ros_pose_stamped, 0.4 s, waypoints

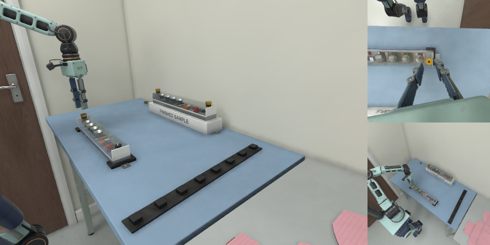R 413 195 121, 0 0 -100, -28 96 0, 36. Base. Camera 201 -825 355, 56 75 -34, 79 -61 -4
pose: {position: {x: 0.4132, y: 0.1949, z: 0.1209}, orientation: {x: -0.143, y: 0.990, z: 0.001, w: 0.001}}
gripper: {position: 0.0356}
base: {forward: 0.0000, left: 0.0000, turn_left: 0.000}

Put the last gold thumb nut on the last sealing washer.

pose: {position: {x: 0.4132, y: 0.1951, z: 0.1273}, orientation: {x: -0.144, y: 0.990, z: 0.000, w: 0.000}}
base: {forward: 0.0000, left: 0.0005, turn_left: 0.000}
